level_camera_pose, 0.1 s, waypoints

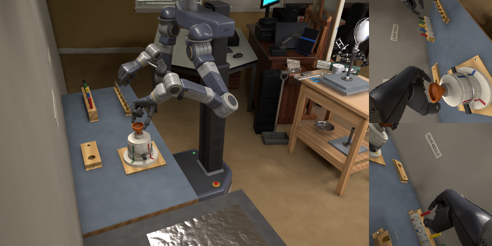R -330 694 1501, -53 85 -6, -52 -38 -77, 11, tips 15 28 125, 15 65 126, 7 44 74, -10 40 66, -21 39 59. L -199 702 1121, -37 83 -42, 72 -3 -69, 40, tips 15 -9 124, 15 -84 125, 6 -44 70, -10 -40 61, -22 -40 56. Base. Camera 885, 0 53 85, 100 1 0
R418673625447585494448462423011t500500500i500500500m500500500r500500500l500500500 L450675530463583458572497431040t500500500i500500500m500500500r500500500l500500500 B500500500

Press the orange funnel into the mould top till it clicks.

R418673625447585495447462424011r500499499 L449671531467586461572496431040m500500504r500500502l501501502 B500499500
